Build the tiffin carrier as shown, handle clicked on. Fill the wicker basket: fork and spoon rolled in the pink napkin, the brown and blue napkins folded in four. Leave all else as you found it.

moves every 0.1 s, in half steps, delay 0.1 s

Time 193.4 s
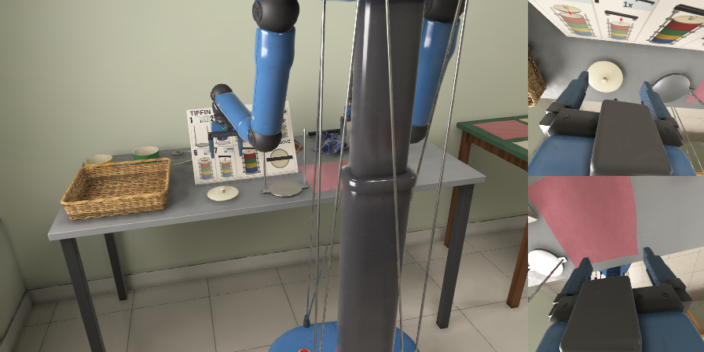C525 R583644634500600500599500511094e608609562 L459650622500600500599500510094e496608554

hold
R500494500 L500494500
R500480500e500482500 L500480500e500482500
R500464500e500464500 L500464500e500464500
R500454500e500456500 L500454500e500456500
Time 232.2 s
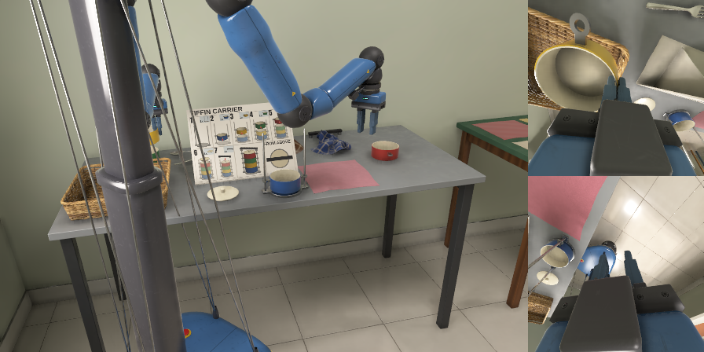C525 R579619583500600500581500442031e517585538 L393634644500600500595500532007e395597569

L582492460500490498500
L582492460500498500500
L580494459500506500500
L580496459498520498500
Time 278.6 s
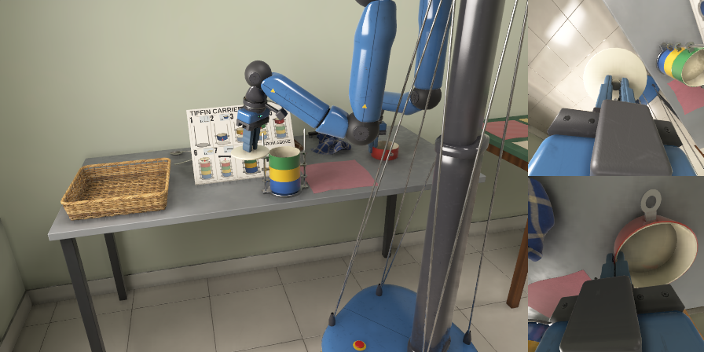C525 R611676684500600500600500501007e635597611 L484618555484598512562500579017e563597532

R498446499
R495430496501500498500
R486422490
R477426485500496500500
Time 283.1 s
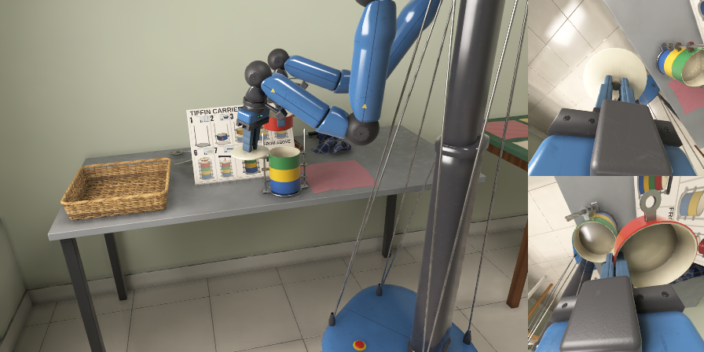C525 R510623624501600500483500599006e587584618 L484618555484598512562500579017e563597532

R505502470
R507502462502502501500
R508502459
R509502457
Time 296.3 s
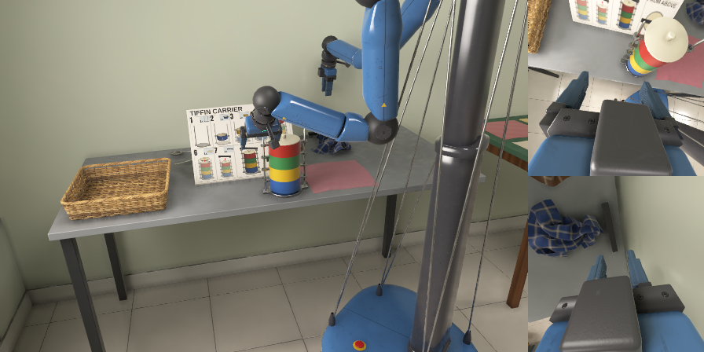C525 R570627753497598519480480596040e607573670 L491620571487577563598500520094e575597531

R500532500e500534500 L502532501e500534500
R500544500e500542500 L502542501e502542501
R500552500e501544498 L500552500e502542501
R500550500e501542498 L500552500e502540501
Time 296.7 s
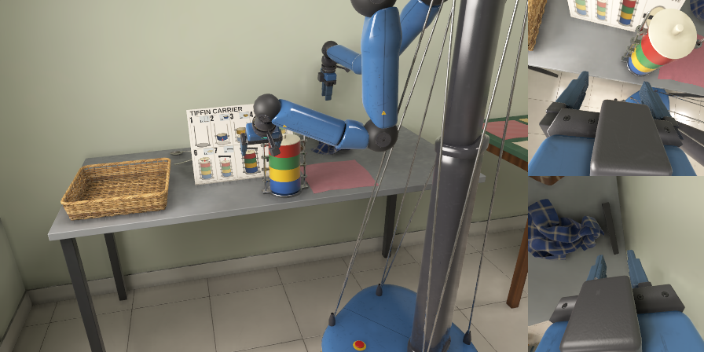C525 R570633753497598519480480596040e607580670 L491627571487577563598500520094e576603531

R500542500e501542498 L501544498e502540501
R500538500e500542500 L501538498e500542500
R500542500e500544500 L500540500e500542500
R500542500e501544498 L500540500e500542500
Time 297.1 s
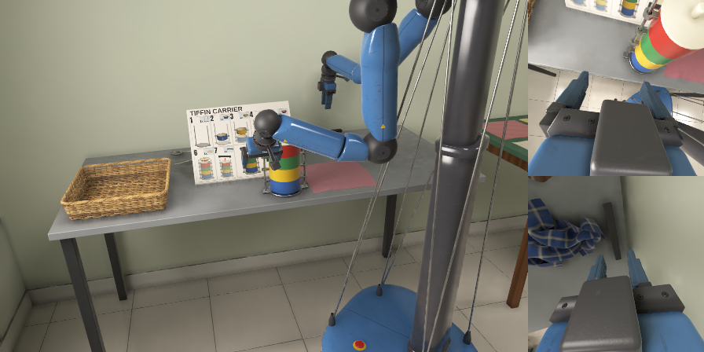C525 R570644753497598520480480596040e607589670 L491638570487577563598500520094e576612531

R500542500e501544498 L500542500e500542500
R500540500e501542498 L500542500e500542500
R500540500e501542498 L500542500e500542500
R500540500e501542498 L500540500e500542500
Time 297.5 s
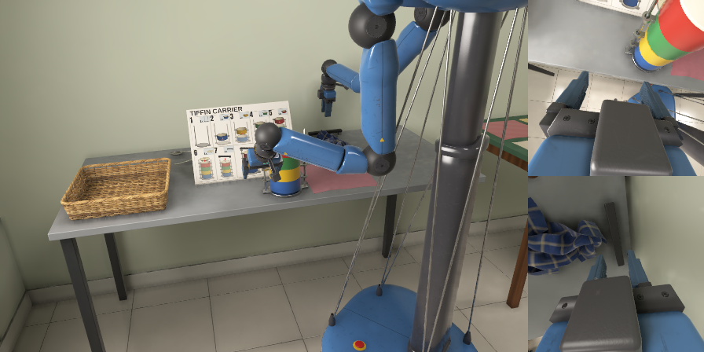C525 R570653753497598519480480596040e607598670 L491647571487577563598500520094e576622531

R501536498e501542498 L500536500e498542499
R501526498e500542500 L501526498e496542501
R500514500e500526500 L501514498e498526501
L500504500
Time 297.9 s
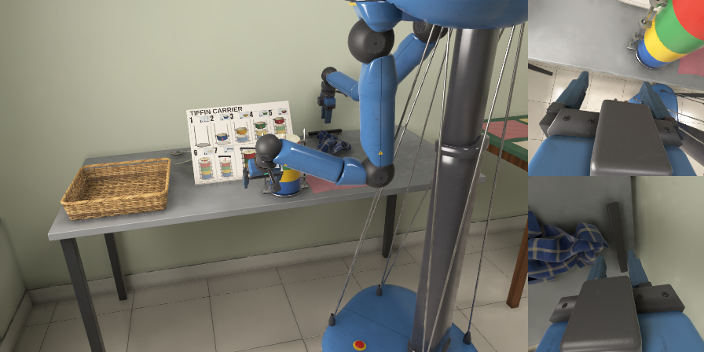C525 R570661753497598519480480596040e607608670 L491655571487577563598500520094e576631531

hold
hold
hold
R501508502500500500496
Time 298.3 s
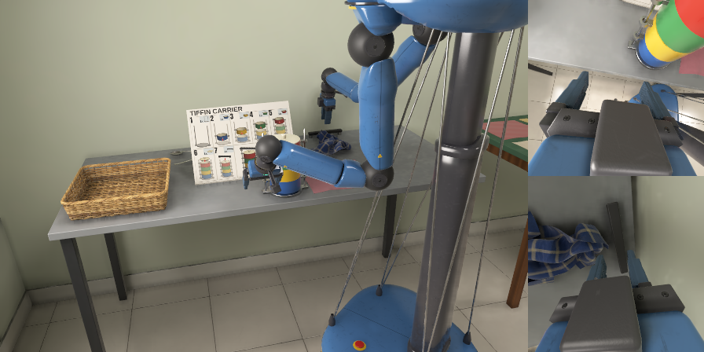C525 R570661753497598519480480596040e607608670 L491655571487577563598500520094e575632531

R502514507
R503522511
R502528513
R502534513
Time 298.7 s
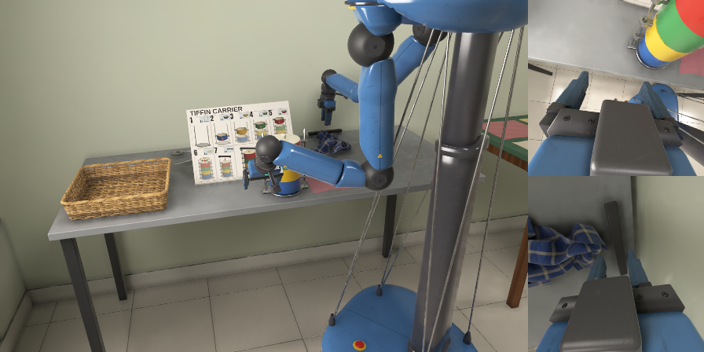C525 R570664754497598519480480596040e607607671 L491656571487577563598500520094e575632531

R502534513501500502500
R501532511
R500534508
R500534508
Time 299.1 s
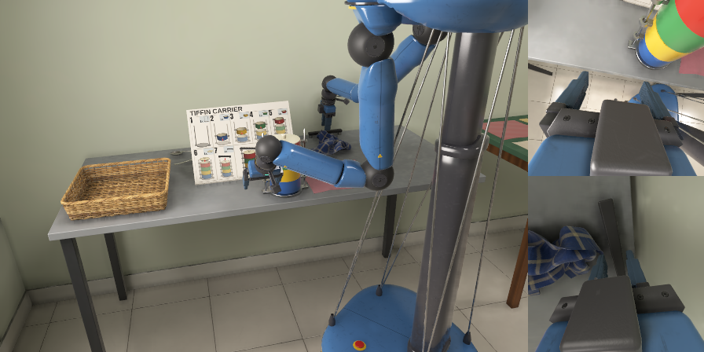C525 R570671757496598520480480596036e606605674 L491656571487577563598500520094e575632531

R500532508
R499524504
R499514502
R500508500
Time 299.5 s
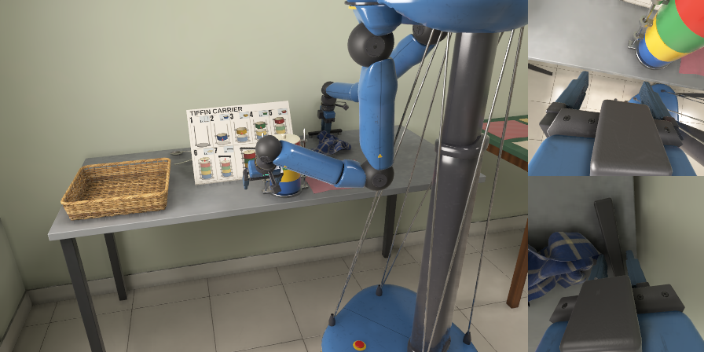C525 R570679759496598520480480596036e605601677 L491656571487577563598500520094e575632531

hold
hold
R500498500500500500464
hold
hold
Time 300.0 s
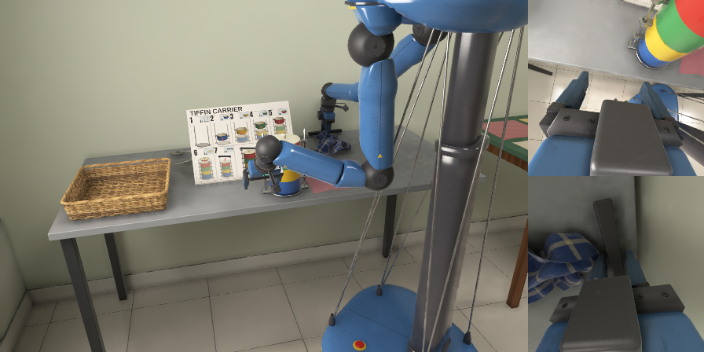C525 R570680759496598520480480596036e605601677 L491656571487577563598500520094e575632531

R500500500
hold
hold
hold
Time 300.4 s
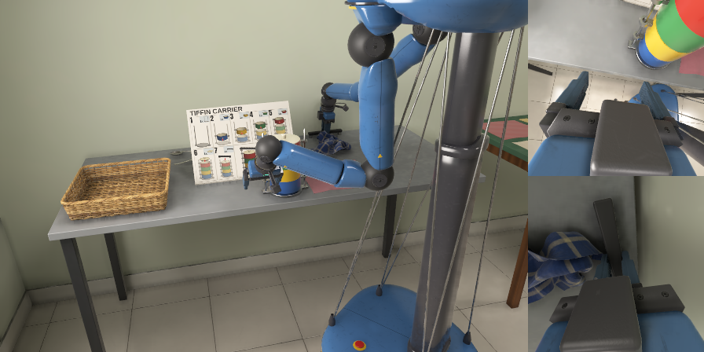C525 R570680759496598520480480596023e605600677 L491656571487577563598500520094e575632531

hold
R500496500 L500496500
R500488500e499486502 L500486500e500486500
R500474500e499468502 L500474500e502472501
R500460500e499460502 L501462498e500460500
R501450498e501462498 L501452498e498458499
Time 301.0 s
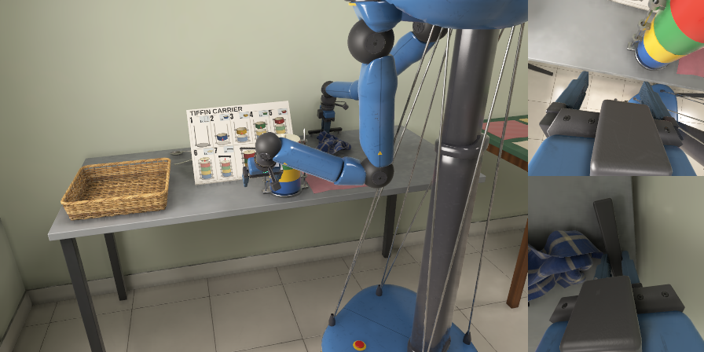C525 R570677759496598520480480596023e605597678 L491652571487577563598500520094e575629531

R501444498e501464496 L500446500e496458501
R500450500e501462498 L500452500e498458499
R501460498e500458500 L500458500e500460500
R500460500e499458502 L500460500e502458501
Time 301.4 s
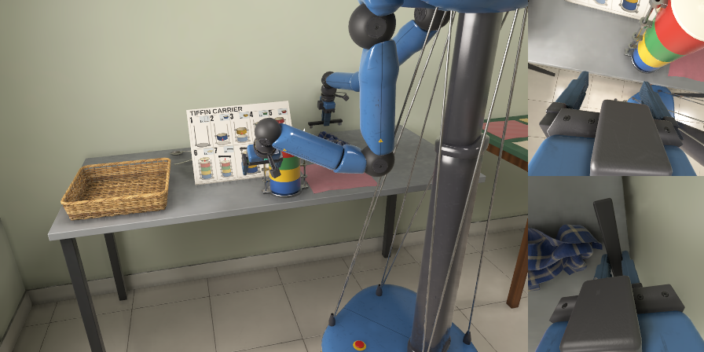C525 R570666759496598520480480596023e605589677 L491642571487577563598500520094e575620531

R502460501e499458502 L500460500e502458501
R502456501e500458500 L501458498e500458500
R501456498e500458500 L501456498e500458500
R501458498e498458499 L500458500e500458500
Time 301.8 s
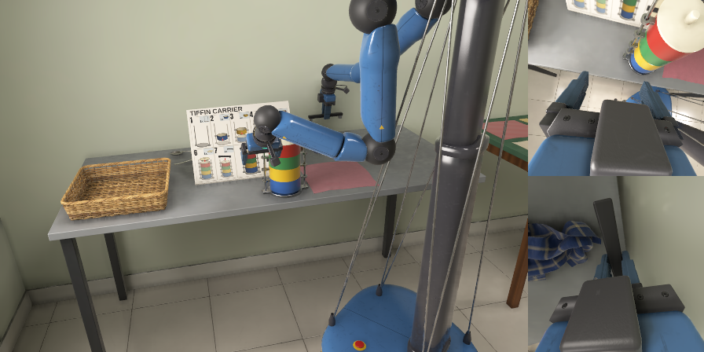C525 R570657759496598520480480596023e605580677 L491633571487577563598500520094e575611531

R501460498e499458502 L500460500e500458500
R500458500e499456502 L500460500e502458501
R500462500e497454503 L500464500e502458501
R500474500e496458505 L500476500e504464499
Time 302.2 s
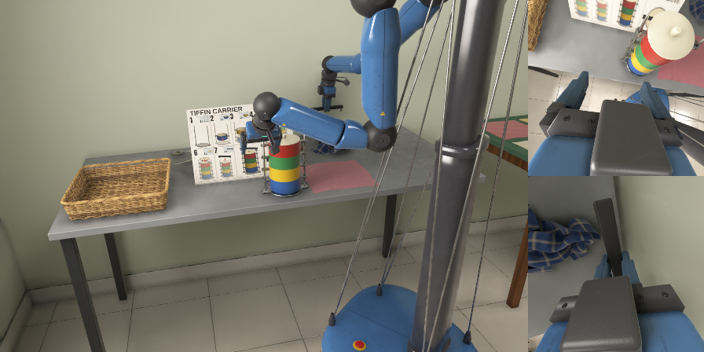C525 R570649759496598520480480596023e605570677 L491625570487577563598500520094e575601531

Re497476503 L500488500
R500496500
hold
hold
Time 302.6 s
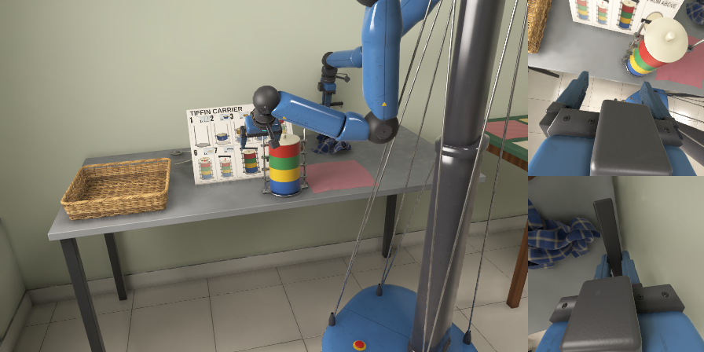C525 R570645759496598520480480596023e605565678 L491620571487577563598500520094e575596531

hold
R499494481
R499490460
R498488437
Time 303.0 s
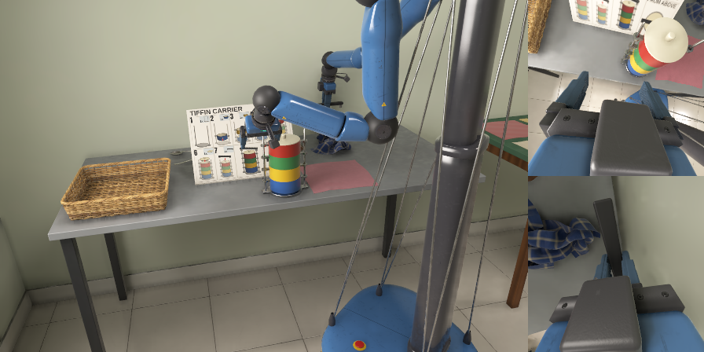C525 R570644758496598520480480596023e605567676 L491620571487577563598500520094e575596531

R498482420
R498480408 L501500498
R495480403
R496480401
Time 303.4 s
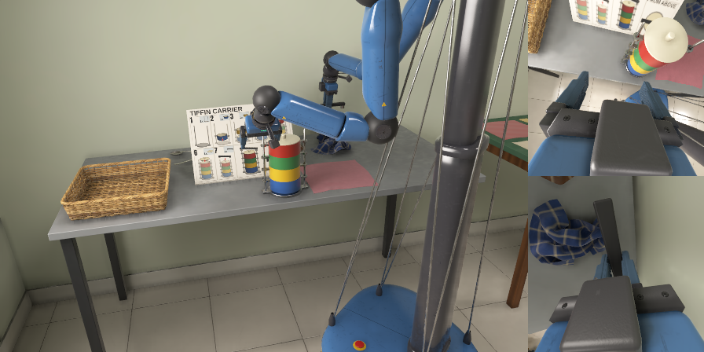C525 R569641741495598520480479596023e610582659 L491620571487577563598500520094e575596531

R496480401
R496480401498502499500
R496480401
R494482400
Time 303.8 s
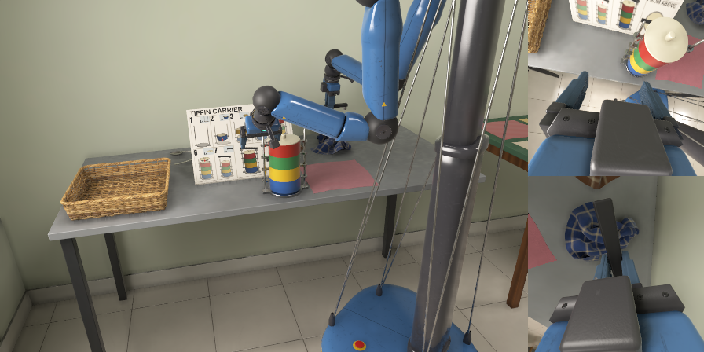C525 R569636720496598520481479596023e615590642 L491620571487577563598500520094e575596531

R490482401
R483484403
R474488405
R465492406
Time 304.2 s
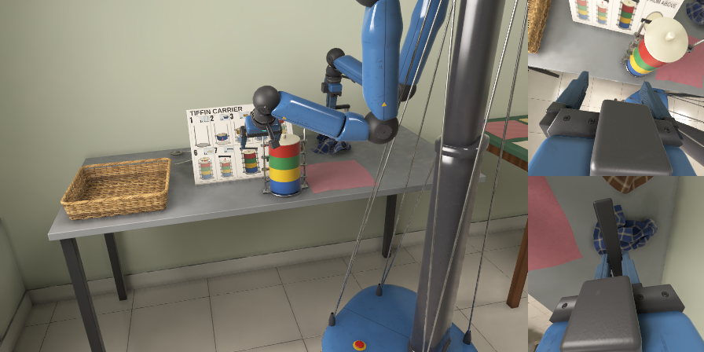C525 R566632698496598520481479596023e621595629 L491620571487577563598500520094e575596531

R459492407
R456492408
R456494408
R454494409
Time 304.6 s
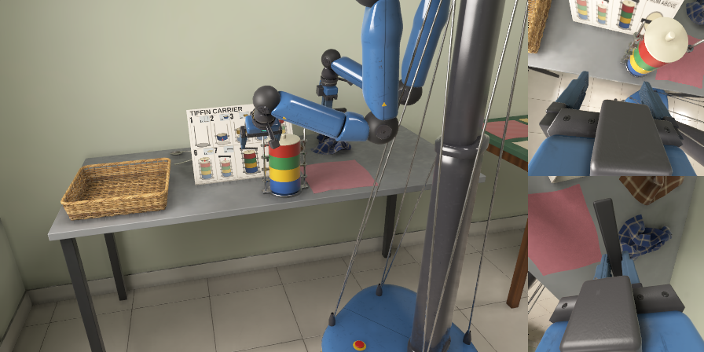C525 R558630678496598520481480596023e623596622 L491620571487577563598500520094e575596531

R454492409
R448490414
R441488418
R429486429
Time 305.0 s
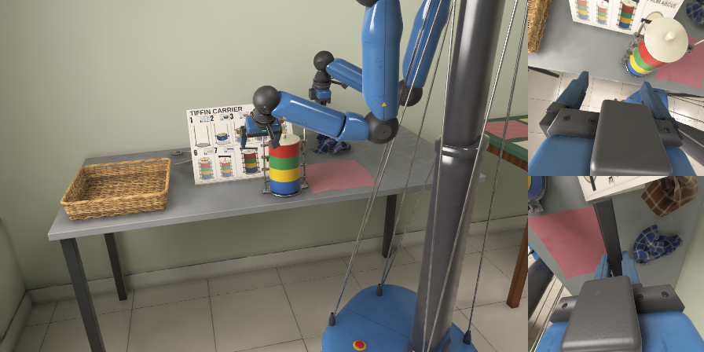C525 R548628659496598520481480596023e621596619 L491620571487577563598500520094e575596531

R420484439
R413480447
R409478454
R411476457
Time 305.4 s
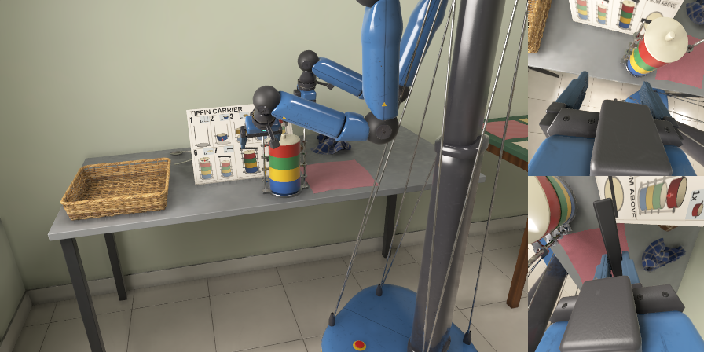C525 R532625645496598520481480596023e608593619 L491620571487577563598500520094e575596531

R415476454
R430480446
R449486441
R472490440
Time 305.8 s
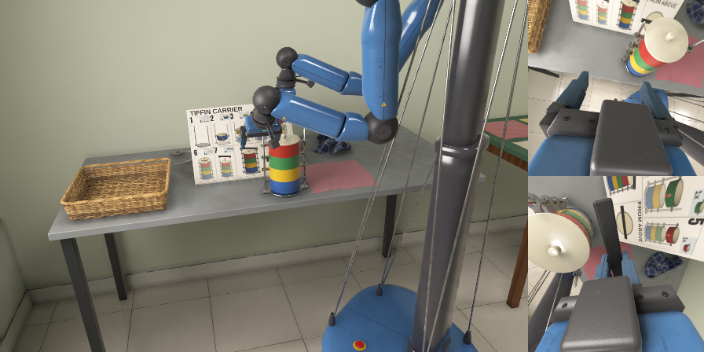C525 R513621634496598520481480596023e592586617 L491620571487577563598500520094e575596531

R490494443
R502498444
R508500446
R510502453
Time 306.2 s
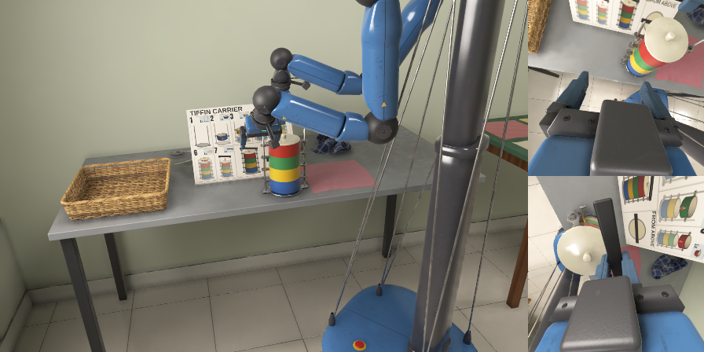C525 R510619622496598520481480596023e589585613 L491620571487577563598500520094e575596531

R510502459
R507500469
R504500478
R501500488
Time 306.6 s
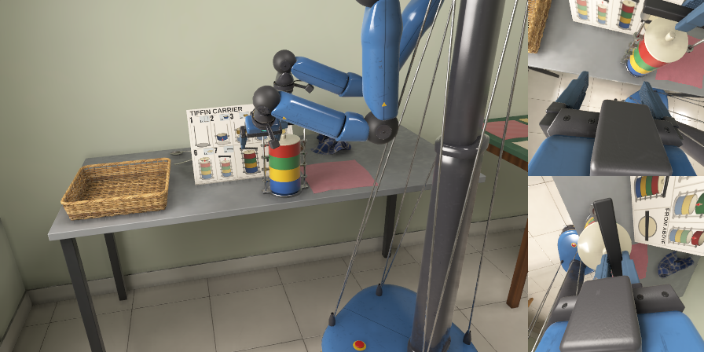C525 R512620612496598520481480596023e590585610 L491620571487577563598500520094e575596531

R501498496
hold
hold
R502502499502498501500
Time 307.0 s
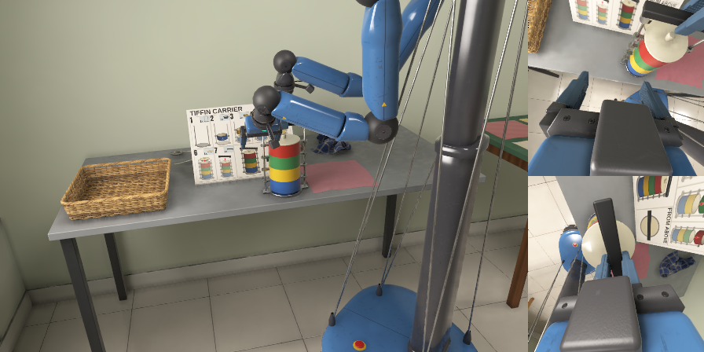C525 R512620611496598519481480596023e590585609 L491620571487577563598500520094e575596531

R504504499
R504504499
R500504500
R500506500
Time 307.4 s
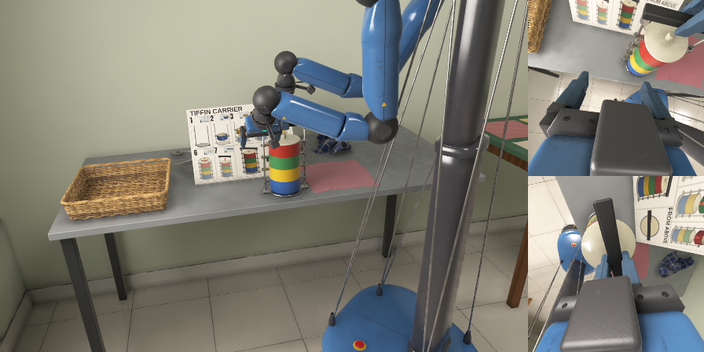C525 R512620611496598520480479596023e591586609 L491620571487577563598500520094e575596531

R500508500
R500510500
R500508500
R500506500
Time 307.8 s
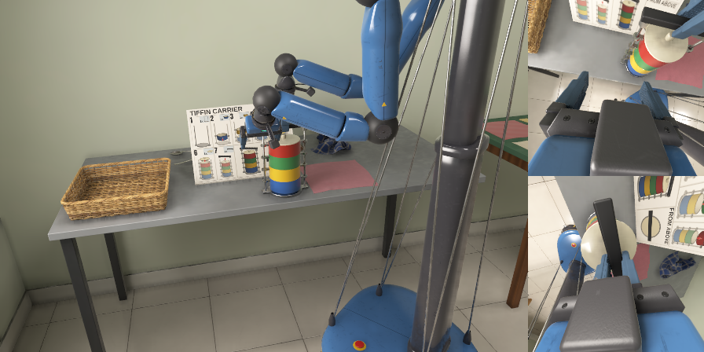C525 R512622611495598520480479596023e591586609 L491620571487577563598500520094e575596531

R500506500
R500506500
R500504500
hold
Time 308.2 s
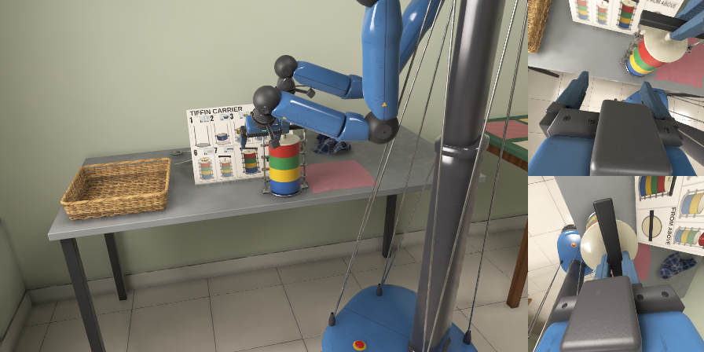C525 R512624611496598520480480596023e591586609 L491620571487577563598500520094e575596531

hold
R498506499
R498508499
hold
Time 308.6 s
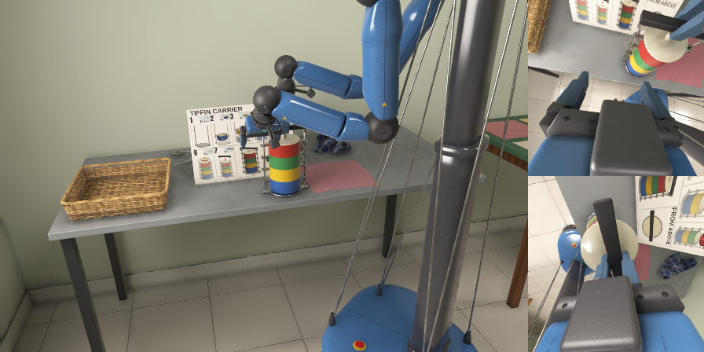C525 R512624611496598519480480596023e591586609 L491620571487577563598500520094e575596531

R498510499
R498512499 L498500499
R498514499
R498516499
R498516499
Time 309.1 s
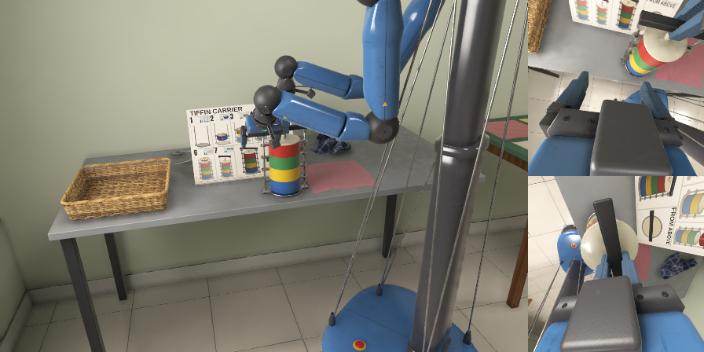C525 R512624611495598520480479596023e591586609 L491620570487577563598500520094e576596531

hold
R498516499
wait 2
R496518499
R496520499
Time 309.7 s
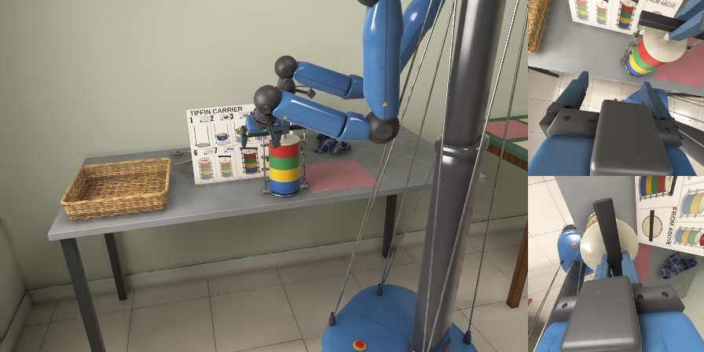C525 R513624611496598520480480596023e591586609 L491620570487577563598500520094e576596531

R496522499
R496524499
R496526499
R496528499
R496530499
R496532499
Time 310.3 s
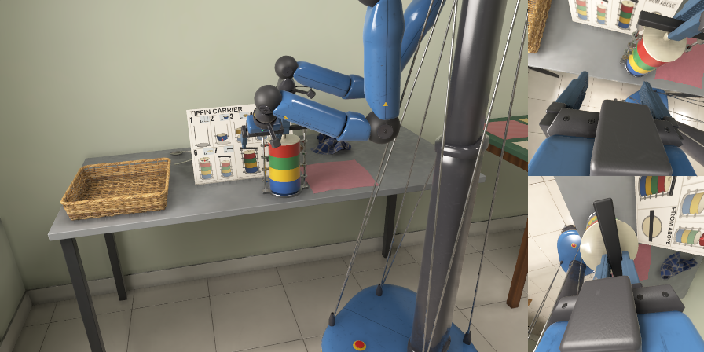C525 R513624611495598520480480596023e591586609 L492620570487577563598500520094e576596531

hold
hold
R496526499
R498520499
R498514499
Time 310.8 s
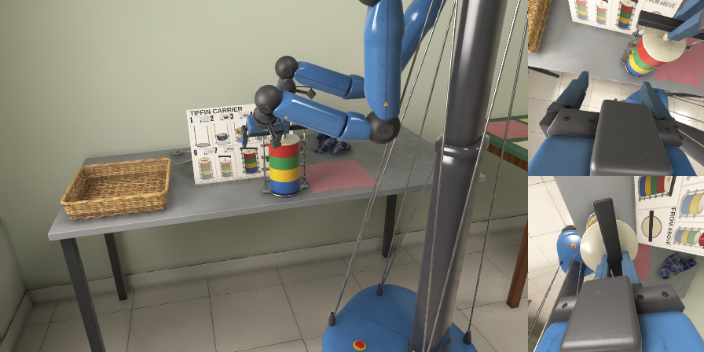C525 R513624611495598520480479596023e591586609 L492620570487577563598500520094e576596531

R498508499
R498502499
R498498499
R499492498
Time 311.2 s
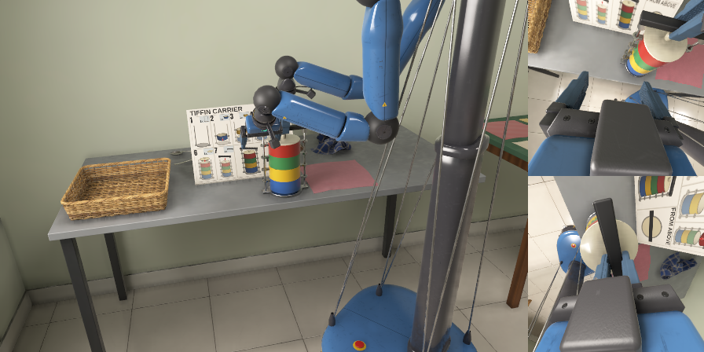C525 R513624611495598520480479596023e592587609 L491620570487577563598500520094e575596531

R499490498
R499488498
R501486498
R501486498
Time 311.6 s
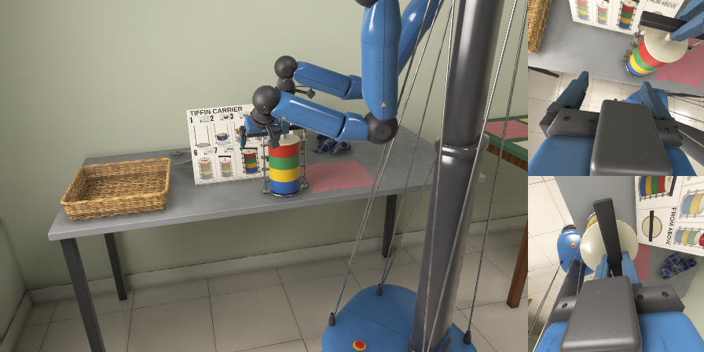C525 R512624611496598520480480596023e592586609 L491620571487577563598500520094e575596531

hold
hold
hold
R502492499
R502496499
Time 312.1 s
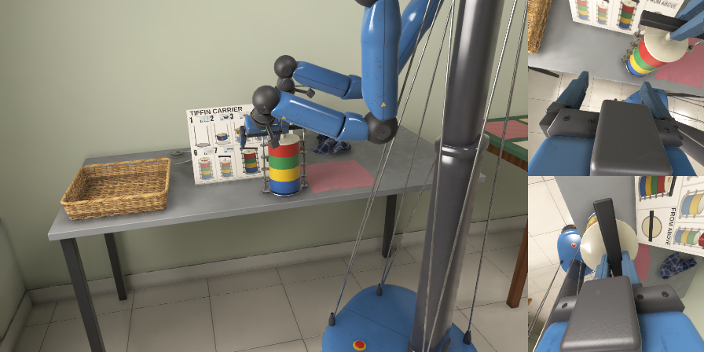C525 R512624611496598520480480596023e592586609 L490620571487577563598500520094e575596531

R502498499
R501500498500500500527
R501500498
hold
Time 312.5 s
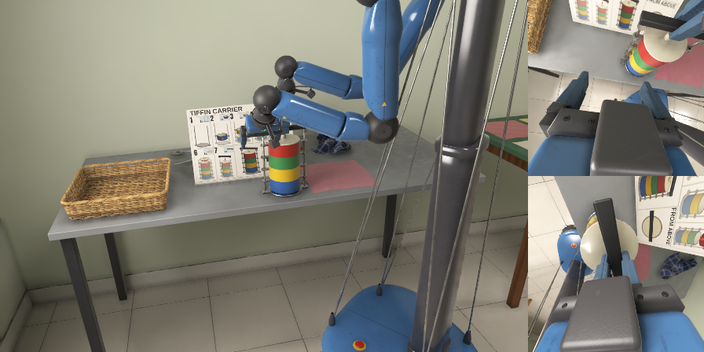C525 R512624611495598520480480596023e592586609 L491620571487577563598500520094e576596531

hold
hold
hold
hold
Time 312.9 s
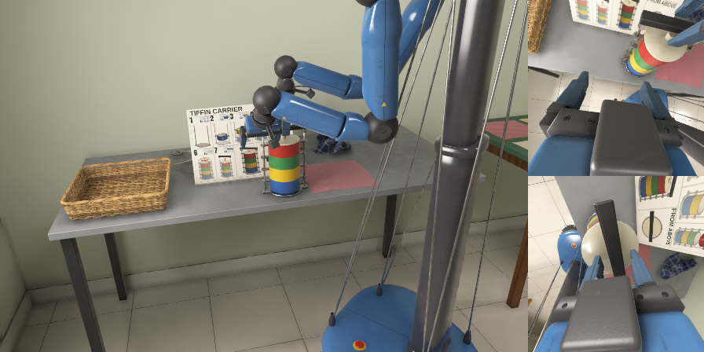C525 R512624611495598520480480596050e592586609 L491620570487577563598500520094e576596531

hold
hold
hold
hold
R499490498501498504500
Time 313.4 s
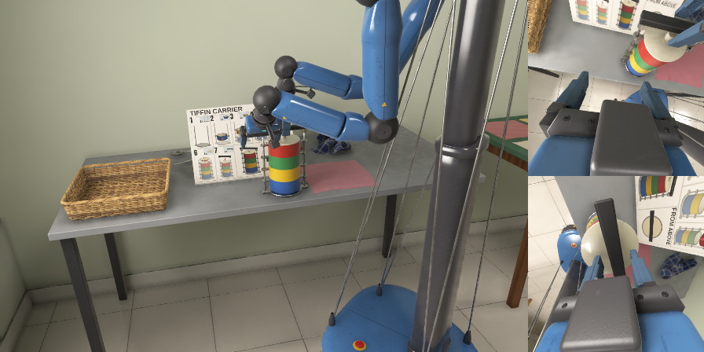C525 R512624611496598520480480596050e592586609 L491620570487577563598500520094e576596531

R497478497499498512500
R493468496497496518500
R491464502496496522540
R489466522496496520540
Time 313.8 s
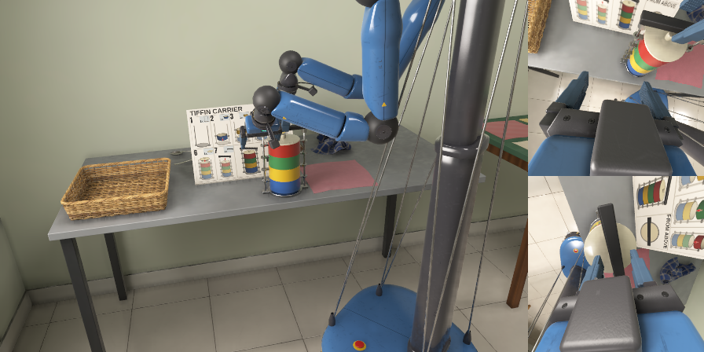C525 R511619610485597518480479596050e594587609 L491620570487577563598500520094e576596531

R491474545496496513540
R490486568498498508540
R495498582499500502540
R509508582499498498527
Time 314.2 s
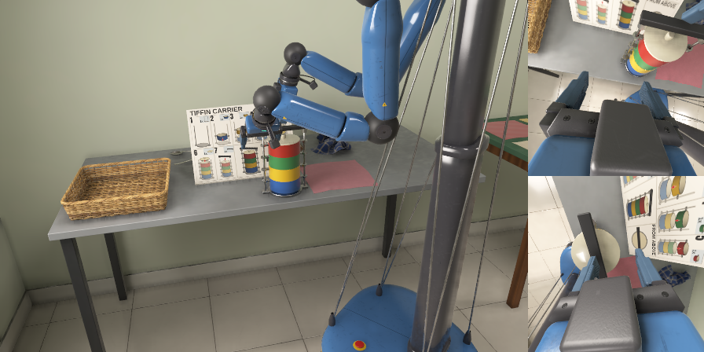C525 R509614619476596516480479596067e597589613 L491620570487577563598500520094e576596531

R529514571499494496500
R555520554498490493500
R572524538497488491500
R580526532497488489500
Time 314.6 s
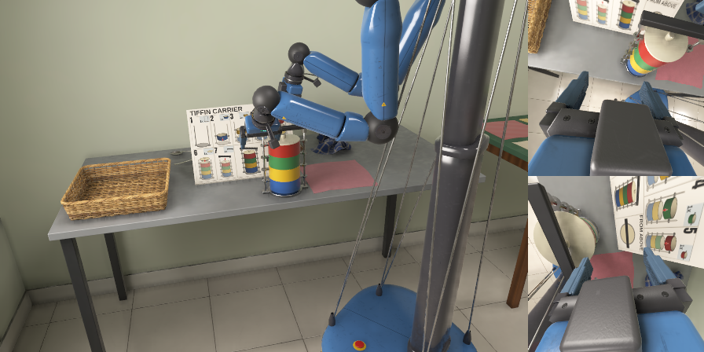C525 R517618636480597512474482595094e601591618 L491620571487577563598500520094e576596531

R580528532495488488500
R578528531495488488500
R576528531497486489500
R578528531497488489500
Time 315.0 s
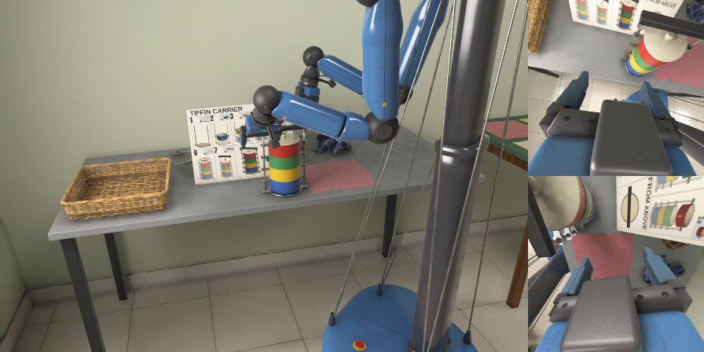C525 R535624642487599508463488592094e613594619 L491620570487577563598500520094e576596531

R579528529495488490500
R579526529495486490500
R578526531497488489500
R571524529497490489500
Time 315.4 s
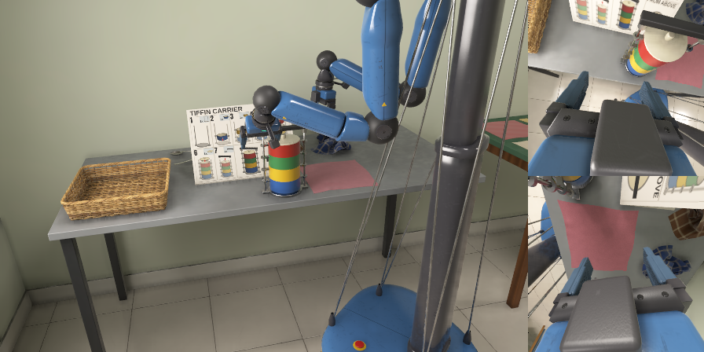C525 R552630649494600503454494588094e625596618 L491620570487577563598500520094e575596531

R560520524497490491500
R545516517498492493500
R530510511499494496500
R515504506
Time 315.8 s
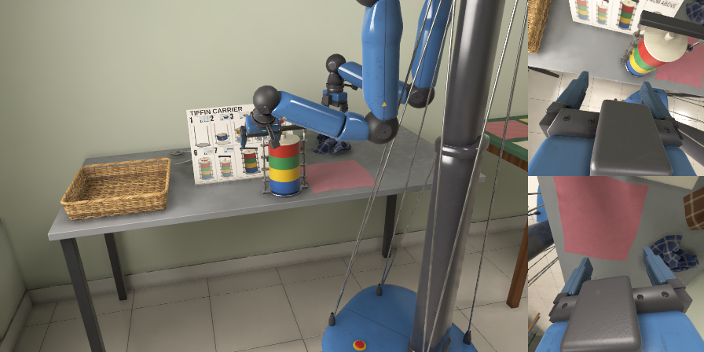C525 R563634654499600501448499585094e631597616 L491620571487577563598500520094e576596531

hold
R500500500
hold
hold
B499504494
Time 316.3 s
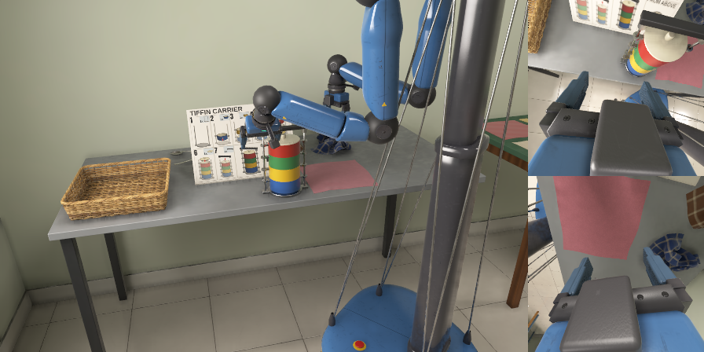C525 R565635654500600501447499585094e632597616 L491620570487577563598500520094e576596531

B498513484
B497523473
B497531463
B496538455
